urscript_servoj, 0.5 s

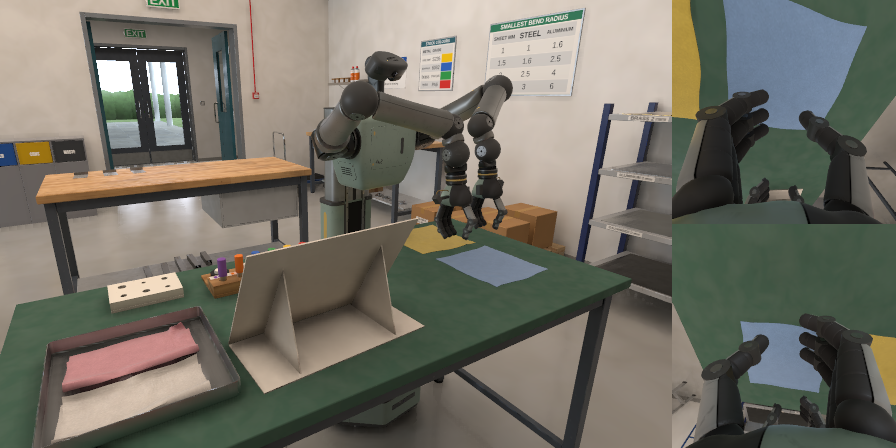R joints 118 26 -115 106 -69 15 -12, 533 -113 142, 11 2 -99, -99 -2 -11, 35, tips 0 -27 145, 23 26 147, 0 26 147, -23 26 147. L joints 123 14 -121 103 -61 19 -2, 530 54 139, 11 1 -99, 99 0 11, 35, tips 0 27 145, 23 -26 147, 0 -26 147, -23 -26 147. Torso joints 684. Base. Camera 1223 -1125 537, -75 59 -30, 62 78 0
servoj([2.0679, 0.4499, -2.0124, 1.8584, -1.2019, 0.2601, -0.2072]) # right
rq_move(184) # right
set_thumb([0.000, -0.027, 0.145]) # right
set_index([0.023, 0.026, 0.147]) # right
set_middle([0.000, 0.026, 0.147]) # right
set_ring([-0.023, 0.026, 0.147]) # right
servoj([2.1438, 0.2362, -2.1152, 1.8039, -1.0679, 0.3380, -0.0394]) # left
rq_move(184) # left
set_thumb([0.000, 0.027, 0.145]) # left
set_index([0.023, -0.026, 0.147]) # left
set_middle([0.000, -0.026, 0.147]) # left
set_ring([-0.023, -0.026, 0.147]) # left
set_torso([0.684])
set_base([0.000, 0.000, 0.0000])

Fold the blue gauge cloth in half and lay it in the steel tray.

servoj([1.9547, 0.2540, -2.0440, 1.5212, -1.1871, 0.3401, -0.2567]) # right
set_middle([0.000, 0.025, 0.147]) # right
set_ring([-0.023, 0.025, 0.147]) # right
servoj([2.0423, 0.2385, -2.2129, 1.5336, -1.0526, 0.4192, -0.3682]) # left
set_index([0.023, -0.025, 0.147]) # left
set_middle([0.000, -0.025, 0.146]) # left
set_ring([-0.023, -0.025, 0.147]) # left
set_base([0.000, 0.000, -0.0001])
